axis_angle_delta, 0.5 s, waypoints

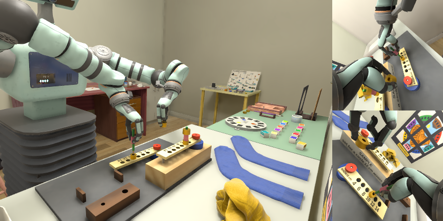R 495 37 111, 1 -3 -100, 100 -9 2, 9, tips 13 29 104, 20 49 105, 5 50 105. L 527 154 144, 0 -1 -100, -26 97 -1, 11, tips 13 -23 104, 13 -55 105, 6 -38 53. Camera 923 -402 369, -55 80 -25, 82 58 4

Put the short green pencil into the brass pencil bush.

right position: 0.0 0.1 -2.8; gripper: 0.0; thumb: 0.0 0.8 -0.2; index: -0.1 -0.5 -0.2; middle: 0.0 -0.5 -0.2
left position: 0.0 0.0 0.0; gripper: 0.0; thumb: 0.1 -1.1 -0.3; index: 0.1 1.0 -0.3; middle: 0.0 0.0 0.0
